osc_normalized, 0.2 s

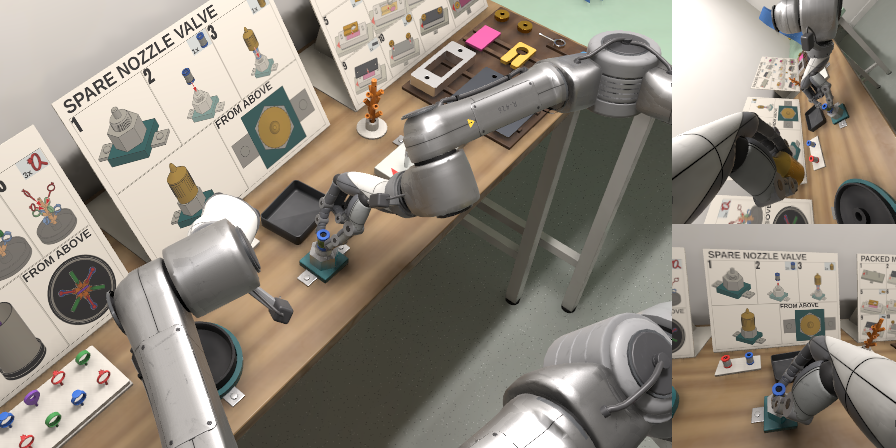R 562 278 922, 6 54 -84, 99 -12 0, 5, tips 16 35 134, 17 65 135, 7 47 78, -10 44 69. L 503 473 1066, 37 21 -91, -67 74 -10, 28, tips 15 -28 134, 26 -72 135, 7 -73 135, -11 -47 60. Camera -91 665 1887, 53 -33 -78, -53 -85 0

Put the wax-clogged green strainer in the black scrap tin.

[0.002, 0.001, 0.028, 0.000, 0.000, 0.000, 1.00, 0.000, 0.008, -0.001, 0.001, -0.016, -0.002, 0.000, 0.001, -0.013, 0.000, 0.000, -0.011, 0.000, 0.000, 0.000, 0.000, 0.000, 0.000, 0.74, -0.006, 0.000, 0.000, 0.000, 0.000, 0.000, 0.000, 0.000, 0.000, 0.000, 0.000, 0.000]
